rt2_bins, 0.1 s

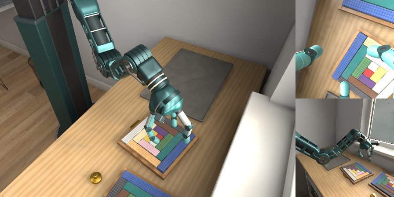R 573 -373 919, 28 -19 -94, -88 35 -33, 83, tips 0 -50 153, 43 25 152, -43 25 152. Base. Camera 635 -785 1473, -23 67 -70, 95 32 0

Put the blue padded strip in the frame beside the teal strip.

0 128 128 128 128 128 128 111 128 128 128 128 128 128 128 128 128 128 128 128
